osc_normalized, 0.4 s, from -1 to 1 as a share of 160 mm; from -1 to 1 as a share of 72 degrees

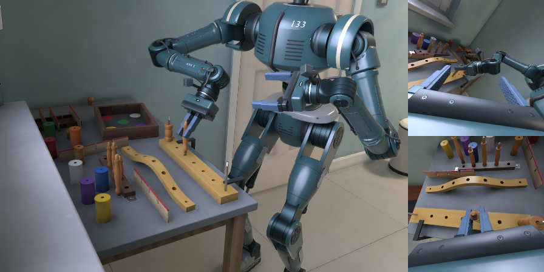R 475 -82 102, 67 -2 -74, -3 -100 0, 15. L 386 130 274, 25 -95 -16, -86 -30 42, 110. Base. Camera 1257 698 586, -68 -61 -41, -68 73 5

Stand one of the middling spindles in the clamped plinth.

[0.004, 0.003, -0.086, 0.000, 0.000, 0.000, 1.00, 0.000, 0.000, 0.000, 0.000, 0.000, 0.000, -1.00, 0.000, 0.000, 0.000]
